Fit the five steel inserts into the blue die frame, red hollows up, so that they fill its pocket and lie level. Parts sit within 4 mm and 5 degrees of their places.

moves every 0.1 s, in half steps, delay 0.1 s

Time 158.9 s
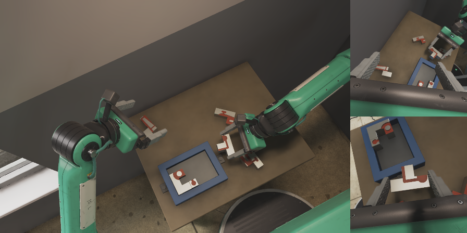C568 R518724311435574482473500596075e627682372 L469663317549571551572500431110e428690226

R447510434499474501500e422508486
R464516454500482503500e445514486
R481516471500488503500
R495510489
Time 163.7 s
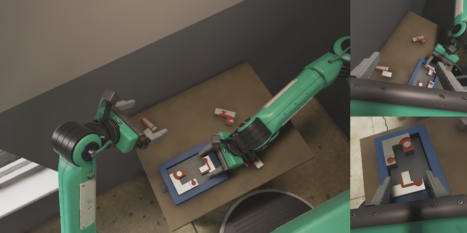C568 R502728303434573482473500596066e612686369 L469663317549571551572500431110e428690226

R446498536500540503500
R437498541500540503500
R434496544500540503500e449512479
R433496545501540504500e442506475
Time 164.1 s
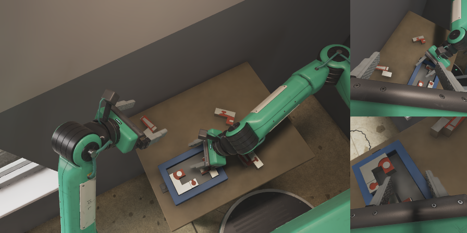C568 R489728311431572501502500600066e602690365 L469663317549571551572500431110e428690226

R431496547501542504500
R431498547501542504500
R433498545501540501500
R433498545501540501500
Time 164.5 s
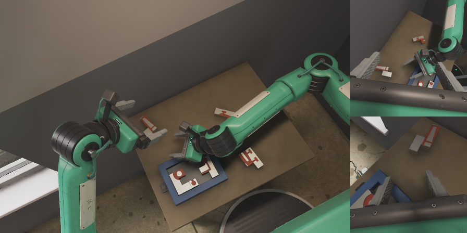C568 R475728321433571522531500595066e590692358 L469663317549571551572500431110e428690226

R433496545503540503500
R438496543503540503500
R446496539503540503500
R456498532501540504500
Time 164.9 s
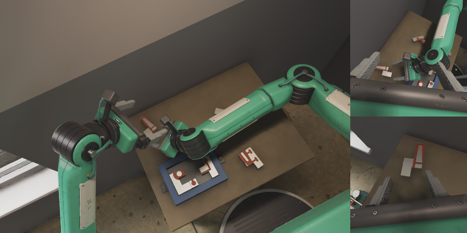C568 R461728331441570541557500582066e576692349 L469663317549571551572500431110e428690226

R464498526503538503500e444492451
R477502517503530503500
R487502510501522501500
hold
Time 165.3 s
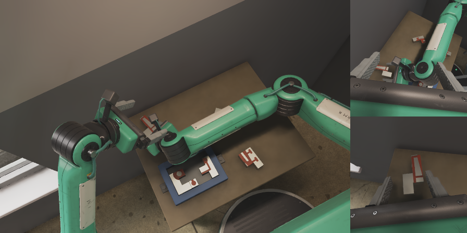C568 R455729335451568554574500568066e568691341 L469663317549571551572500431110e428689226

R501498501501504501500
hold
hold
R498510507
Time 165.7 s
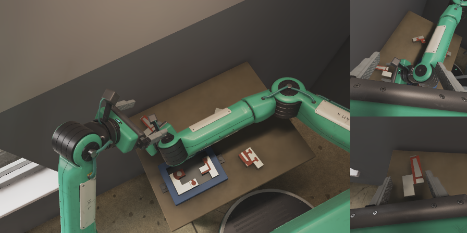C568 R455729335451568555575500566066e567691340 L469663317549571551572500431110e428689226

R494520517
R494526523
R495526518
R500524511
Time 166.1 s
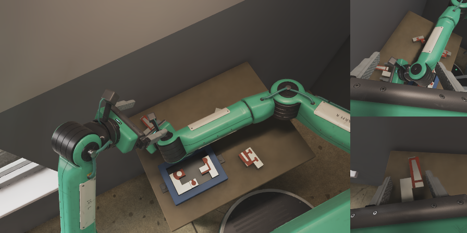C568 R453734339451568555575500566066e567694340 L469663317549571551572500431110e428689226

R501518501
R504510499
R504504499
R503500500
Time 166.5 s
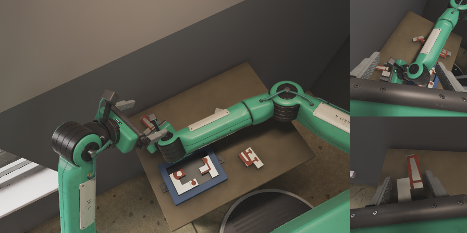C568 R453738339451568555575500566066e568695340 L469663317549571551572500431110e428689226

hold
R501498499499500499472
hold
hold
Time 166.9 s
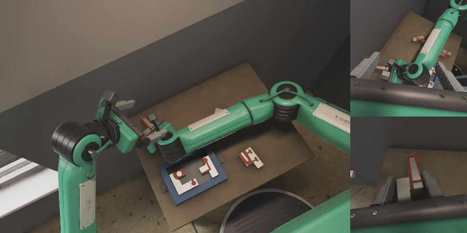C568 R453738339452569555575500566049e567695339 L469663317549571551572500431110e428689226

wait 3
R504478499
R504456499501498501500
R506432494501494501500
R513422488501486501500
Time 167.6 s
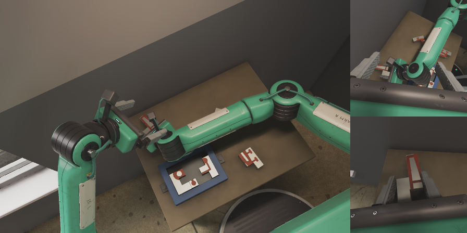C568 R453733339451569554574500567050e568692341 L468663317549571551572500431110e428689226

R523432478501474501500 L506496497
R532456469501466501500
R540478458501462501500
R546490450501460501500
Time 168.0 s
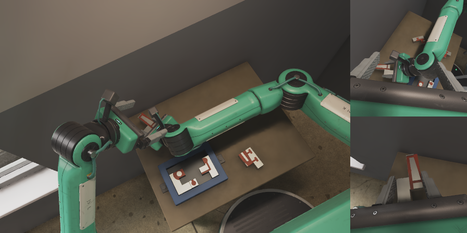C568 R458722334442569544560500580050e576688349 L469663317549571551572500431110e428689226

R555496442500458500500
R561496436500458500500
R563496433500460500500
R562496432501460501500e548502529
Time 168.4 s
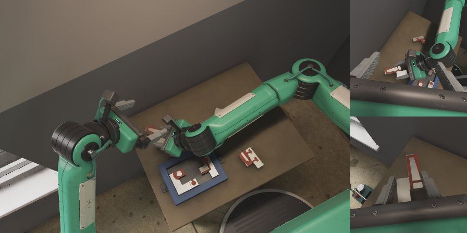C568 R469722322432569525534500594050e587690357 L469663317549571551572500431110e428689226

R561496433501460501500e546498528
R562494435500458500500e542498523
R563496433500458500500e539498521
R562496435499460501500e538494519
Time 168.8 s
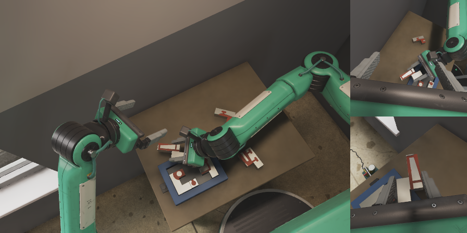C568 R481722309428569504505500600050e596689362 L469663317549571551572500431110e428690226

R561496439499460501500e536492518
R556496443499458501500e535490516
R546498453501458501500e525486512
R536500462501462501500e521488510
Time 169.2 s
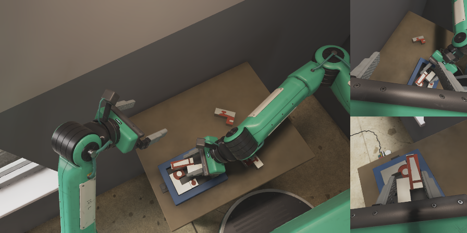C568 R492722296430569482476500597050e602687365 L469663317549571551572500431110e428689226

R525504474499470501500e514492506
R517506483499480501500
R510502493500490503500
hold
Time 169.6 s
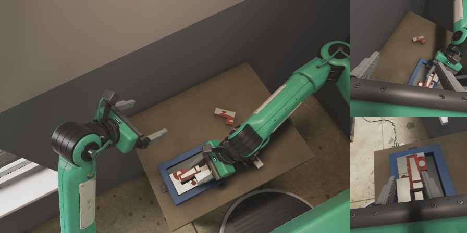C568 R496724292434569469458500591050e605686366 L469663317549571551572500431110e428690226

hold
hold
R503498497
R504502499
R504502499499498501500
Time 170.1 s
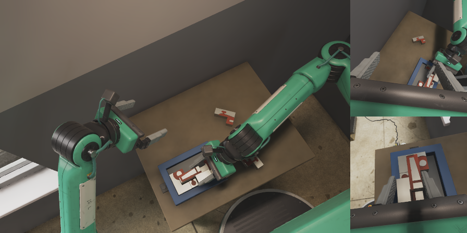C568 R496725292434568469457500590050e605687366 L469663317549571551572500431110e428690226

R504502499
R504502499
R504504499501500501500
R504504499
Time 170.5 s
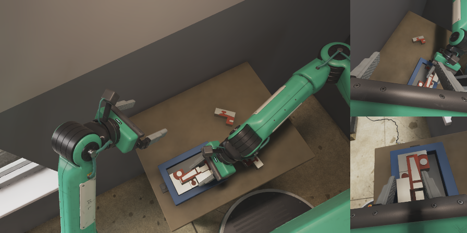C568 R496727292434568468456500590050e605688366 L469663317549571551572500431110e428690226

R504506499
R504506499
R504506499
R503504497
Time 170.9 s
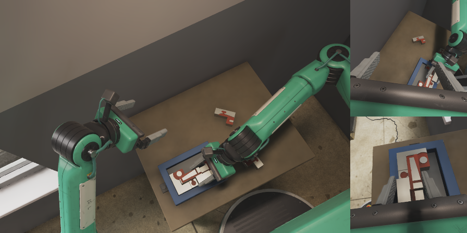C568 R496729292434568469456499590050e605690366 L469663317549571551572500431110e428690226

R503504497
R504504499
R504506499
R504506499
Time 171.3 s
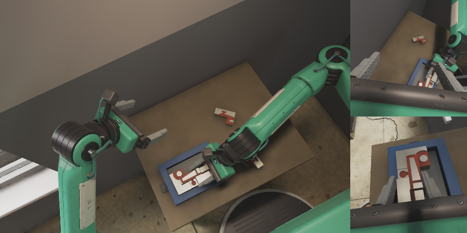C568 R496731292434568469457499590050e605691366 L469663317549571551572500431110e428690226

R504506499
R504504499
R504504499
hold
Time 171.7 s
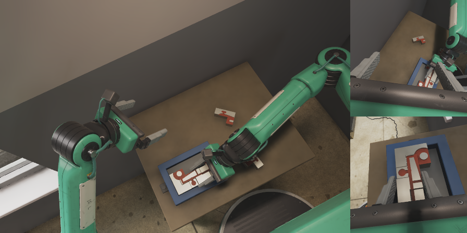C568 R496733292434568469456499590050e605693365 L469663317549571551572500431110e428690226

hold
hold
R503498497500500500510
R503498497500500500508
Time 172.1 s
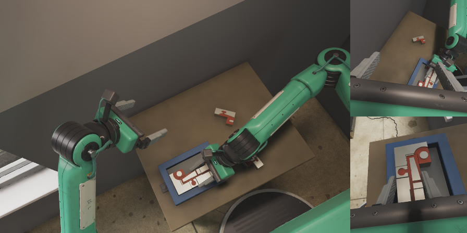C568 R496734292434568469456499590052e605693365 L469663317549571551572500431110e428690226

hold
hold
hold
hold
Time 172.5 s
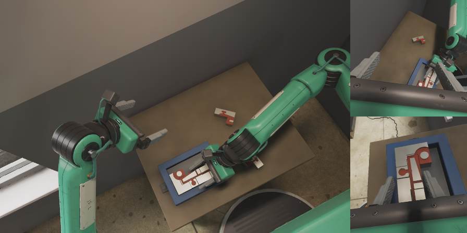C568 R496734292434568469456499590058e605693365 L469663317549571551572500431110e428690226

hold
R504480499
R504466501e499472504
R508468511500504500500
